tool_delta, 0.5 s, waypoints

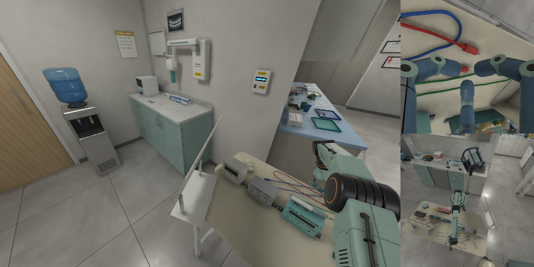R 640 607 418, 29 92 -28, 58 -40 -71, 19, tips 0 -17 135, 16 9 133, -15 9 133. Base. Camera 1521, 0 52 85, 100 0 0

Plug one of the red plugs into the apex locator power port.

R499501501500500500498t500531483i500500500m500500500 B500500500
